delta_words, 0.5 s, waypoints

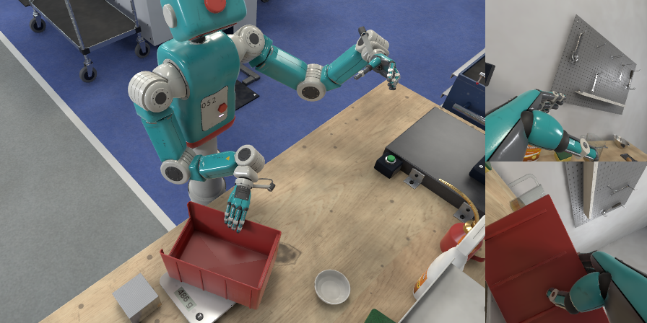R -7 824 506, -24 82 -52, -6 -55 -83, 28, tips 10 13 82, 14 56 82, 2 47 82, -9 45 80, -18 49 72. L 287 539 700, -62 11 -77, -70 35 62, 63, tips 10 8 81, 14 -69 82, 3 -70 83, -8 -70 80, -19 -69 68. Camera 934, 0 76 65, 100 0 0

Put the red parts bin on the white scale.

R tipaway 0 close 2t500500500i500495500m500502500r500502500l500501500 L right 0 tipaway 0
